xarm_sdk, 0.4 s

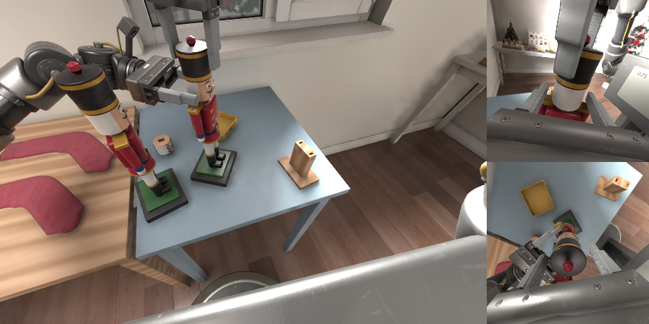R 496 -2 331, 0 0 -100, -68 -73 0, 80. L 497 1 267, -40 -91 -11, -92 40 0, 72. Base. Camera 125 -16 474, 61 -13 -78, -20 -98 0
right.set_servo_cartesian([495.8, -2.2, 331.1, 179.9, -0.1, -43.2])
right.set_gripper_position(617)
left.set_servo_cartesian([496.9, 1.2, 266.8, 179.7, -83.9, -113.3])
left.set_gripper_position(554)
base.move(0.0, 0.0, 0.0)

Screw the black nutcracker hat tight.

right.set_servo_cartesian([495.8, -1.1, 399.4, 180.0, -0.1, -43.2])
left.set_servo_cartesian([521.6, 60.8, 273.6, 179.9, -83.9, -113.5])
base.move(-0.1, 0.0, 0.0)
